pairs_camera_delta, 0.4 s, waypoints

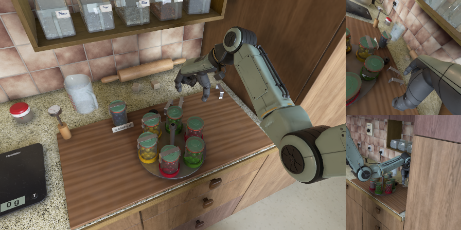R 68 -81 821, 0 67 74, -87 -37 33, 55, tips 20 6 148, 20 106 150, 8 53 89, -13 48 80. Base. Camera 654, 4 -69 -73

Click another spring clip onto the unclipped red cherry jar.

position x=+65 y=-27 z=+58 rotation rx=+1.0 ry=+19.1 rz=+18.0 grip=+1 thumb thumb_x=+0 thumb_y=+0 thumb_z=+0 index index_x=+0 index_y=+0 index_z=+0 middle middle_x=+0 middle_y=+0 middle_z=+0 ring ring_x=+0 ring_y=+0 ring_z=+0 | base forward=+0 left=+0 turn_left=+0.0
